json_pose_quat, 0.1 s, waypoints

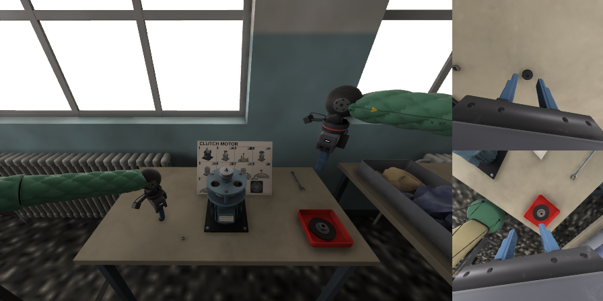R 634 -328 372, 0 0 -100, 77 -64 0, 46. L 693 312 42, 0 0 -100, 72 70 0, 38. Base. Head 0 30. Camera 153 0 705, 86 0 -51, 0 -100 0
{"right": {"position": [0.634, -0.328, 0.372], "rotation": [0.000, -0.906, -0.423, 0.001], "gripper": 0.046}, "left": {"position": [0.693, 0.312, 0.042], "rotation": [0.000, 0.388, 0.922, -0.001], "gripper": 0.038}, "base": [0.000, 0.000, 0.000], "head": [0.001, 0.525]}

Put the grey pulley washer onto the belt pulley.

{"left": {"position": [0.693, 0.312, 0.039], "rotation": [0.002, 0.391, 0.920, -0.001]}, "head": [-0.016, 0.533]}
